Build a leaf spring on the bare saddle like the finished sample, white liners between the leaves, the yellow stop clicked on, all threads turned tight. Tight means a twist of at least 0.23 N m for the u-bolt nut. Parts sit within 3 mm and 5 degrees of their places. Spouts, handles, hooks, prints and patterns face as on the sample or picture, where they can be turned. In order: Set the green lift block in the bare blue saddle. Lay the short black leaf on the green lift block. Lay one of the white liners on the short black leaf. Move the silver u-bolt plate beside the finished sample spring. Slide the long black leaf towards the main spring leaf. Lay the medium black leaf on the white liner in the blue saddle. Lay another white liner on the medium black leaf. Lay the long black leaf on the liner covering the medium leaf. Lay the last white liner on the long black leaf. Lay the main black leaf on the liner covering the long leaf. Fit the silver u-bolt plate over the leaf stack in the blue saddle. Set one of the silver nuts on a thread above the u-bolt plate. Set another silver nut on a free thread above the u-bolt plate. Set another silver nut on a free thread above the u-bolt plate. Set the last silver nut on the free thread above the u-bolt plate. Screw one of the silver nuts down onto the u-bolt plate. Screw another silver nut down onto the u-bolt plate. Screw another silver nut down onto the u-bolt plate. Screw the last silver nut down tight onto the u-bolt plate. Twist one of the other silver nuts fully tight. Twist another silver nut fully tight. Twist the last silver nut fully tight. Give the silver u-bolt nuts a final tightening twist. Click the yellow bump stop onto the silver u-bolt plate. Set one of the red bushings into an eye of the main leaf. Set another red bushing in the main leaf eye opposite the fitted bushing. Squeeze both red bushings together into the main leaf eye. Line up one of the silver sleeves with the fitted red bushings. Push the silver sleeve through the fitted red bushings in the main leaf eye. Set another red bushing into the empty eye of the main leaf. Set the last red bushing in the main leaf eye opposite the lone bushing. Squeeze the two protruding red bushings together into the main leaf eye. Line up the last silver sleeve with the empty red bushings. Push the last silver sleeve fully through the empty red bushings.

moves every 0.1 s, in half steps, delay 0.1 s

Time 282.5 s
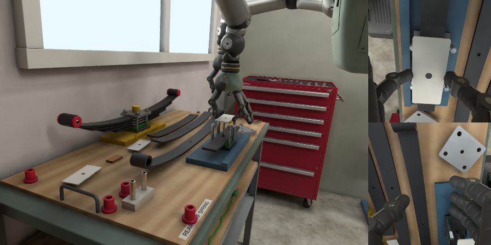C515 R538536534500600500591500459053t500463645i523535646m500535647r477535647e606440546 L536549476500600500409500541041t500528645i523414642m500470647r477418643e509448414

L497512499
L497514499499500498500
L499514498
L501514497500500500500
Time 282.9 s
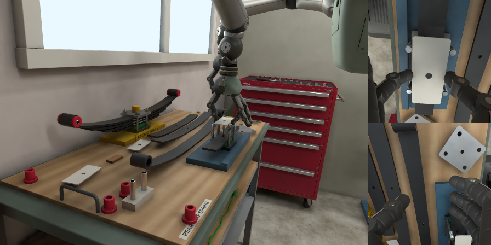C515 R538536534500600500591500459053t500463645i523535646m500535647r477535647e606440546 L535553477501600499409501541041t500528645i523414642m500470647r477418643e509450415

L501524497
L501536497
L501544497
L501544497
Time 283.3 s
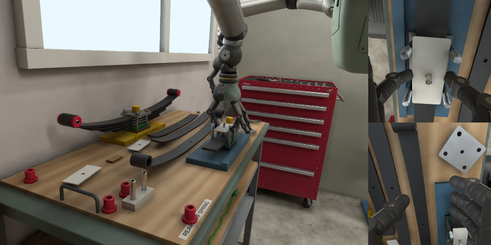C515 R538536534500600500591500459053t500463645i523535646m500535647r477535647e606440546 L535561477501600499409501541041t500528645i523414642m500470647r477418643e510455416

L501532497
L501518497
hold
L500500496
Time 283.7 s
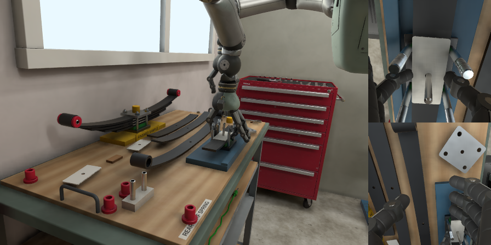C515 R538536534500600500591500459053t500463645i523535646m500535647r477535647e606440546 L535566477501600499409501541040t500528645i523414642m500470647r477418643e510458417

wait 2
Lt500496499i500496497m500507499
Lt500499500i500499499m500502500
Lt500501500i500499500m500499500
hold
Lt500501500
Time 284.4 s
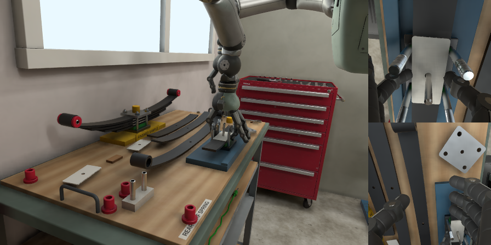C515 R538536534500600500591500459053t500463645i523535646m500535647r477535647e606440546 L535566477501600499409501541043t500529645i523415643m500469647r477418643e510458416

Lt500502500m500499500
Lt500504500i500498499m500497500r500497499
Lt500507500i500493496m500494500r500492495
Li500490493m500495500r500488492
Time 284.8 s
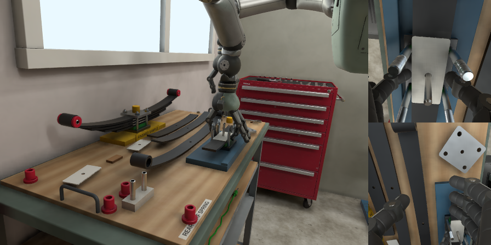C515 R538536534500600500591500459053t500463645i523535646m500535647r477535647e606440546 L535566477501600499409501541049t500532645i523411640m500466647r477415642e510458416

Li500490493m500498500r500486490
L503494497i500492494m500501500r500488491
L503470497i500493494r500492493
L501448497i500496496r500495496
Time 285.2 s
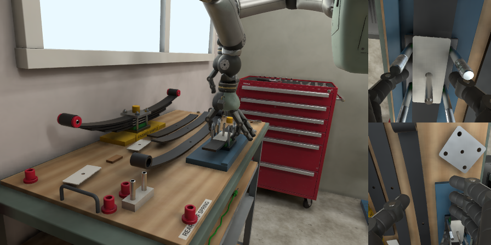C515 R538536534500600500591500459053t500463645i523535646m500535647r477535647e606440546 L535563476501600499409501541054t500536645i523402633m500464647r477401632e510457416

L501460497i500496496
hold
hold
L499498498
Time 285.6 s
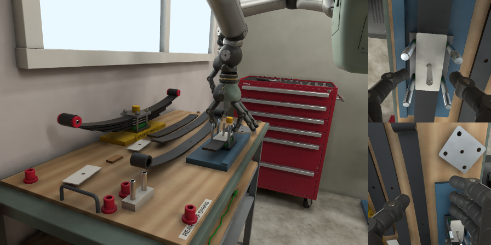C515 R538536534500600500591500459053t500463645i523535646m500535647r477535647e606440546 L535558476501600499409501541054t500536645i523398629m500465647r477398629e509454415

hold
L501498497
Lt500502500i500501501m500498500r500501501
Lt500512503i500508506m500489502r500508506
Lt500523503i500518512m500475502r500517512
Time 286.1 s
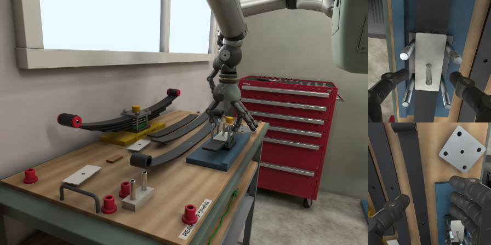C515 R538536534500600500591500459053t500463645i523535646m500535647r477535647e606440546 L535558477501600499409501541060t500539646i523400631m500462647r477400631e509454415

Lt500532501i500524515m500471501r500522514
Lt500529498i500521512m500473498r500521511
Lm500483497
Lt500511497
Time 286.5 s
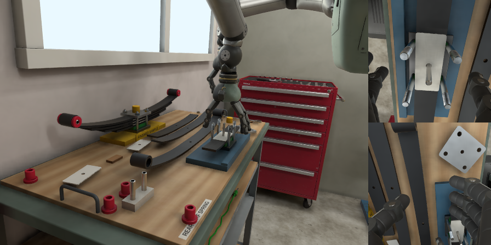C515 R538536534500600500591500459053t500463645i523535646m500535647r477535647e606440546 L535558477501600499409501541124t500571647i523424646m500429648r477424646e509454415

Lt500505498
hold
R503498488 L503494497500494500500
R501498469 L509488496500484500500
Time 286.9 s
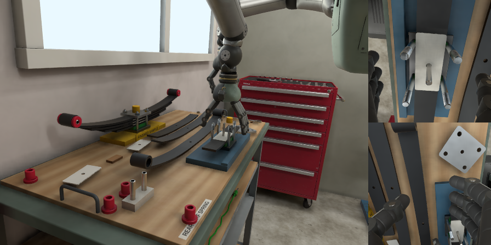C515 R538536533500600500591500459053t500463645i523535646m500535647r477535647e606440546 L535558477501600499408501539126t500575645i523426647m500426647r477426646e509454415

R503498448 L516480497501470502500e501494502
R503498430 L523472496501458502500e501494502
R502498433 L526466495500448500500e503490503
R501498449 L529462496502438499500e506478504
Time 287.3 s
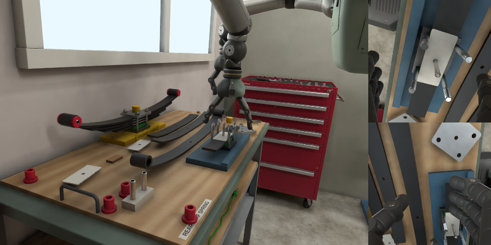C515 R538536521500600500591500459053t500463645i523535646m500535647r477535647e602439545 L539552476501600499400501509126t500575645i523426647m500426647r477426646e509452415

R502498471 L531458497503434501500e512466508
L531458497501434502500e511464506
L529474496500444500500t500497500i500504500m500503500r500504500e510486507
L520502495500462500500t500493500i500507500m500507500r500508500
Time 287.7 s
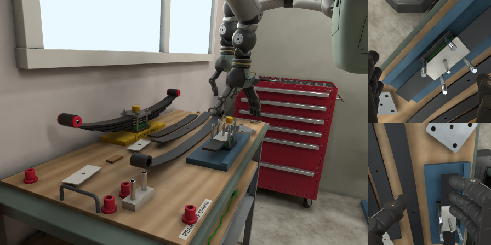C515 R539536517500600500591500459053t500463645i523535646m500535647r477535647e601439544 L546545476500600500407500463126t500575645i523427647m500427647r477427646e511446416

L512512497500478500500t500490500i500509500m500510500r500510500
L503508497t500489500i500510500m500510500r500510500
Lt500491500i500510500m500510500r500510500
L501498497t500493500i500504500m500504500r500505500
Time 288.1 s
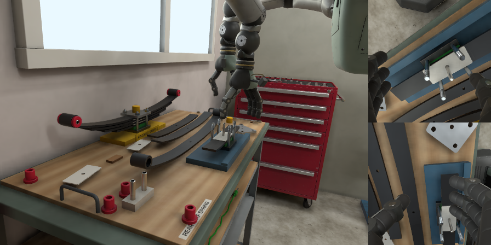C515 R538536517500600500591500459053t500463645i523535646m500535647r477535647e601439544 L547547476500600500411500454106t500563646i523439647m500440647r477440647e512448417

Lt500495500i500504500m500504500r500504500
Lt500503500i500500499m500501500r500501500
Lt500500501i500503500m500503500r500504500
Lt500501499i500501500m500502500r500501500
Lt500496499i500502500
Lr500501500
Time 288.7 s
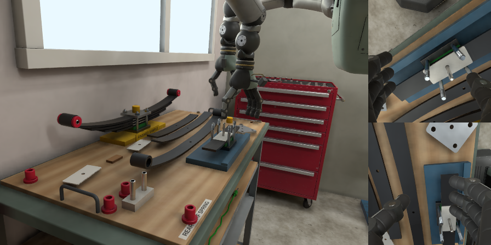C515 R538536517500600500591500459053t500463645i523535646m500535647r477535647e601439544 L547547476500600500411500454099t500560646i523443647m500444647r477444647e512448417

Lt500499499r500499500 B501495500
Lt500499500r500501500 B502485500
Lr500499500 B503474501
B504464501
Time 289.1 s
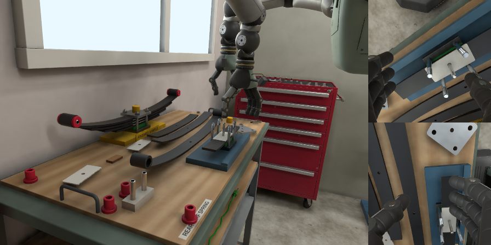C515 R540535522501600500591500459053t500463645i523535646m500535647r477535647e603439550 L548546480500600500411500454097t500558645i523444647m500444647r477444647e514448423

B505456500
R503500503 B506451500
B507447500
B507445501
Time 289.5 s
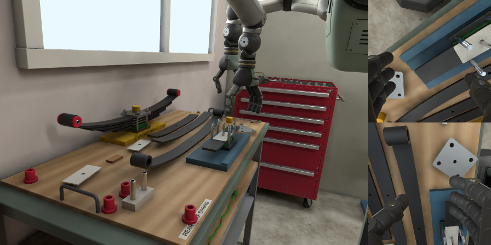C515 R546536543500600500591500459053t500463645i523535646m500535647r477535647e609439571 L555547502500600500411500454097t500558645i523444647m500444647r477444647e520448443

B506445501
B506447501
B506452500
B505459500
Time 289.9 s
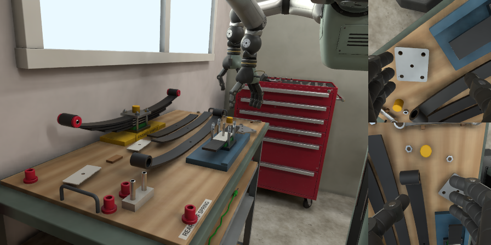C515 R553536566500600500591500459053t500463645i523535646m500535647r477535647e615439593 L562547524500600500411500454097t500558645i523444647m500444647r477444647e527448465

B503468500
B502477500
B502487500
hold
